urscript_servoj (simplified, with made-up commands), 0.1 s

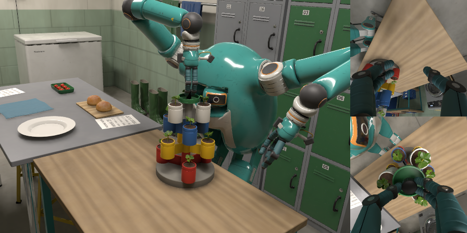R joints 152 44 -89 108 130 -80 45, 338 30 340, 0 0 -100, 70 71 0, 23, tips 0 -20 146, 12 19 147, -12 19 146. L joints 80 124 -69 124 -51 53 35, 379 365 201, 18 -40 -90, 91 42 0, 61, tips 0 40 146, 12 -39 147, -12 -39 147. Torso joints 409. Base. Camera 1285 720 675, -73 -58 -35, -63 78 3
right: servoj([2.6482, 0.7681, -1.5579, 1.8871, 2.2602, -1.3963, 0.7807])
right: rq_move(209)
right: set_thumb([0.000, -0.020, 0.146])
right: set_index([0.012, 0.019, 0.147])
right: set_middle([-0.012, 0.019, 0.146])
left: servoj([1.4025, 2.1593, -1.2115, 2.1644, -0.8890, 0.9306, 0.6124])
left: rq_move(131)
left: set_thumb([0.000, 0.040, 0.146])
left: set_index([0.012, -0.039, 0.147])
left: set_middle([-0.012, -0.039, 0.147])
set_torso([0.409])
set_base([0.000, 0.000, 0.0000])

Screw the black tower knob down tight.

right: servoj([2.6460, 0.7695, -1.5575, 1.8912, 2.2567, -1.3932, 1.2370])
right: rq_move(239)
right: set_thumb([0.000, -0.007, 0.141])
right: set_index([0.012, 0.009, 0.144])
right: set_middle([-0.012, 0.010, 0.143])
left: servoj([1.4006, 2.1559, -1.2127, 2.1634, -0.8916, 0.9291, 0.6136])
left: rq_move(129)
left: set_thumb([0.000, 0.041, 0.146])
left: set_middle([-0.012, -0.040, 0.147])
set_base([0.000, 0.000, -0.0001])
